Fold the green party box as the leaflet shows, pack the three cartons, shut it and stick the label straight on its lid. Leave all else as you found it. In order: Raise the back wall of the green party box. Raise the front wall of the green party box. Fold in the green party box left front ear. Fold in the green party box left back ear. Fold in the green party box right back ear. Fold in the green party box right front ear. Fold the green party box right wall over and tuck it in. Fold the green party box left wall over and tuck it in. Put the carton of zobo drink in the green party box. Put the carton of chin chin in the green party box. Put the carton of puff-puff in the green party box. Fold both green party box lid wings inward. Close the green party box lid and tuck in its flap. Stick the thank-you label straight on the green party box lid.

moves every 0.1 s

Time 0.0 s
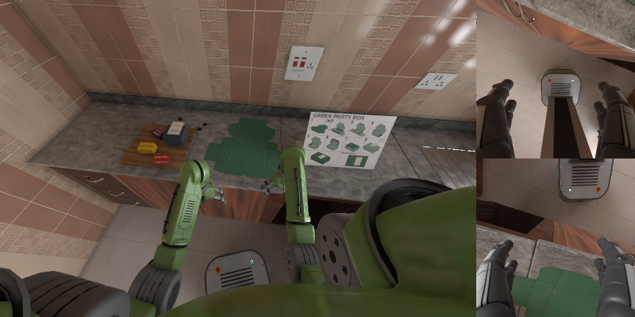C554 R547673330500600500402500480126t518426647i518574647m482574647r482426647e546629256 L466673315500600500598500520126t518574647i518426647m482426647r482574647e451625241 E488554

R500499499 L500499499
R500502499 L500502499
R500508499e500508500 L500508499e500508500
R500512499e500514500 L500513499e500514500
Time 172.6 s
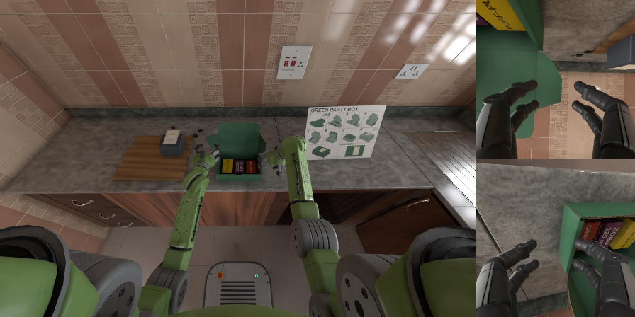C552 R539668373478591534402480493057t518464647i518537646m482536647r482464646e550619275 L464647382503529596400500503056t518536647i518464646m482465646r482536647e451642247 E500552

L502498504508501499500
R500509499
Ri500498502 L500501501
hold
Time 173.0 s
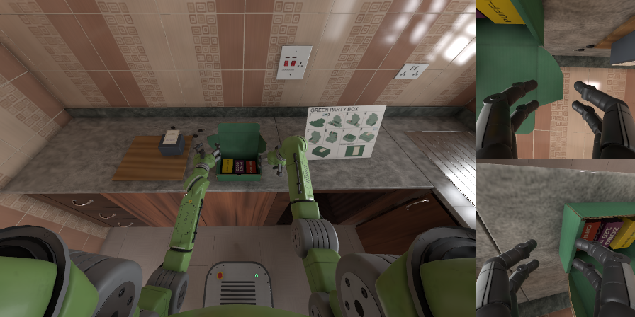C552 R539668373477591534403479493058t518464647i518538645m482536647r482464646e550619275 L464647382503526597400501503056t518536647i518464646m482465646r482536647e451643246 E500552

Ri500497502
Ri500497502 L500500501
Ri500497502
hold
Ri500496503
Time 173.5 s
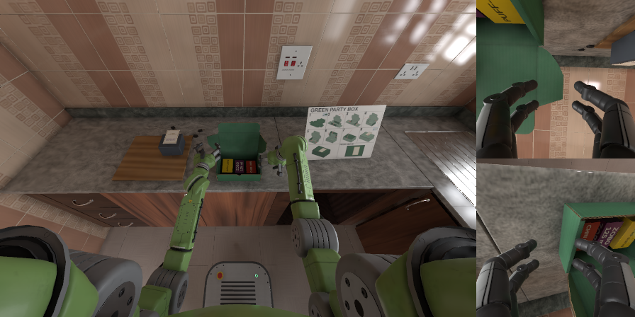C552 R539668373477591534403478492057t518464647i518537646m482536647r482464646e551619275 L464647383503526597400501503056t518536647i518464646m482465646r482536647e451643247 E500552

hold
hold
Ri500496502 L500501501
hold
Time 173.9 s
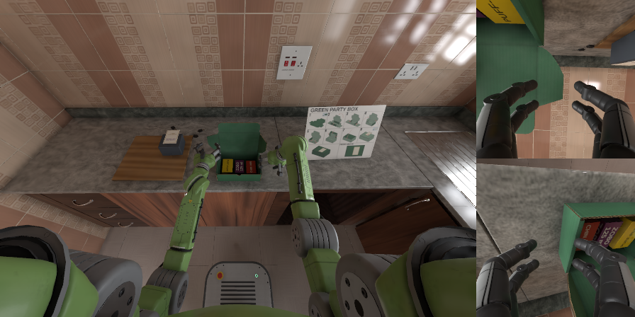C552 R539668373477591534403478492057t518464647i518537647m482536647r482464646e551619275 L464647383503526597400501503056t518536647i518464646m482465646r482536647e451643247 E500552

Ri500496501
hold
L500501504500504499500
L500500512499512497500
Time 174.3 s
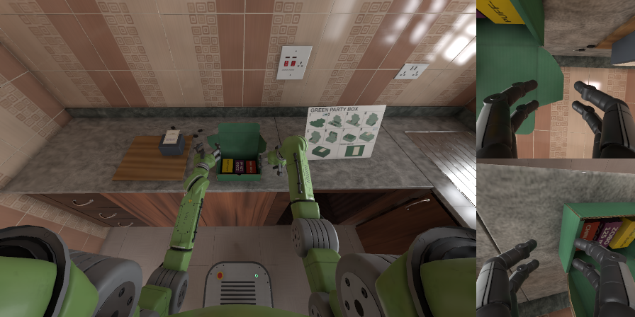C552 R539668373477591534403478492057t518464647i518537647m482536647r482464646e551619275 L464647383505526596400501505056t518536647i518464646m482465646r482536647e451643247 E500552

Ri500495501 L500499518499518495500
L500498522500520494500
Ri500495500 L499498524501520494500
L499497522501518496500
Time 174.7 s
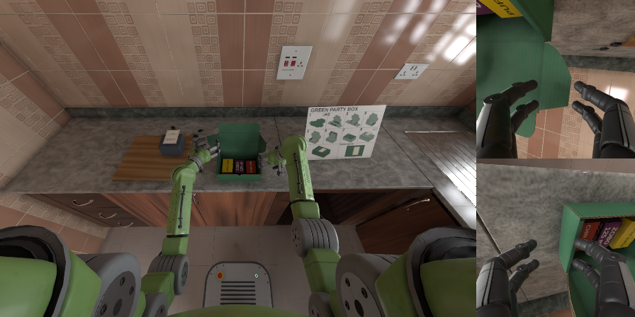C552 R539668373477591534403478492057t518464647i518537647m482536647r482464646e551619275 L465647391531525592405509530056t518536647i518464646m482465646r482536647e450642258 E500552

L501497517500513497500
L506498511500508498500
L512499505500503499500
L515501500500496501500
